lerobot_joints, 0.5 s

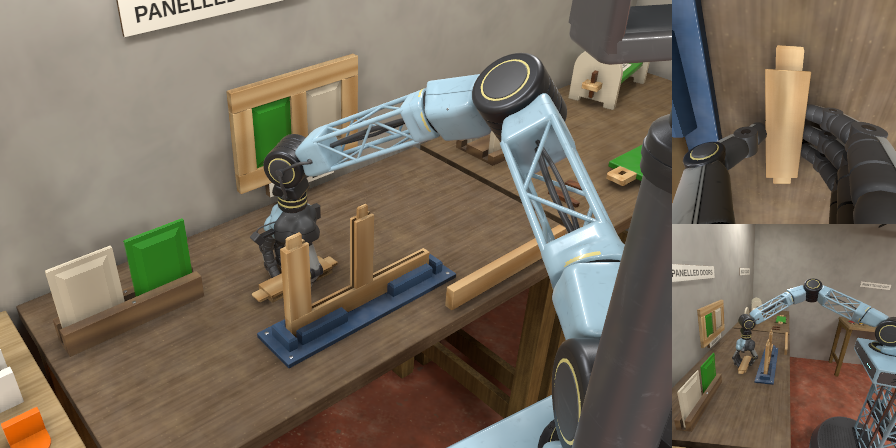R joints 30 72 56 81 115 -61 -149, 848 23 875, 2 0 -100, 99 16 2, 44, tips 0 -34 175, 30 34 177, 0 34 177, -30 34 178. Torso joints 584. Base. Camera -252 526 1814, 73 -40 -56, -49 -87 -1
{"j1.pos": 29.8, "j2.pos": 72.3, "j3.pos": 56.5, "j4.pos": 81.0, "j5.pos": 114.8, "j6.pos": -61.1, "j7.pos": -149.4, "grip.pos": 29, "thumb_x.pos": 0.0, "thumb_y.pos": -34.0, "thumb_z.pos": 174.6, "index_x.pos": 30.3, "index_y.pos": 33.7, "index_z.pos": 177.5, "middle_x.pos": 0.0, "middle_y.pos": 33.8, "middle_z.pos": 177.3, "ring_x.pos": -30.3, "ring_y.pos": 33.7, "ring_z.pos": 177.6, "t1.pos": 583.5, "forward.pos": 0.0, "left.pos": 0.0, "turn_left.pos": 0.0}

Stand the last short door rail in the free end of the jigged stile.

{"j1.pos": 36.8, "j2.pos": 69.8, "j3.pos": 59.0, "j4.pos": 86.6, "j5.pos": 115.5, "j6.pos": -54.0, "j7.pos": -143.4, "grip.pos": 19, "thumb_x.pos": 0.0, "thumb_y.pos": -12.2, "thumb_z.pos": 168.6, "index_x.pos": 30.3, "index_y.pos": 20.8, "index_z.pos": 174.6, "middle_x.pos": 0.0, "middle_y.pos": 20.9, "middle_z.pos": 175.3, "ring_x.pos": -30.3, "ring_y.pos": 19.8, "ring_z.pos": 174.6, "t1.pos": 583.6, "forward.pos": -0.1, "left.pos": 0.0, "turn_left.pos": 0.0}
